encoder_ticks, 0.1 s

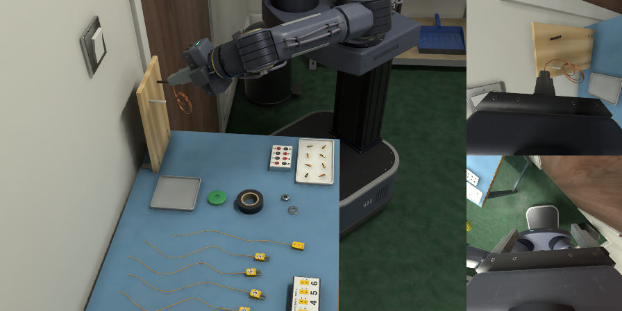R joints -70 22 -41 71 -3 102 29, 374 -49 1225, 0 0 -100, 0 -100 0, 110. L joints 30 62 61 39 -17 64 -159, 735 222 1066, 46 -74 -48, -23 43 -87, 0. Torso joints 496. Camera 1201 1126 1759, -41 -61 -68, -80 60 -5
1254,2299,1577,2853,2012,3213,2376,110,2390,2757,2744,2495,1849,2782,242,0,496

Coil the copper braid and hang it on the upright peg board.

1254,2299,1577,2853,2012,3213,2376,110,2403,2785,2771,2486,1879,2771,230,0,496
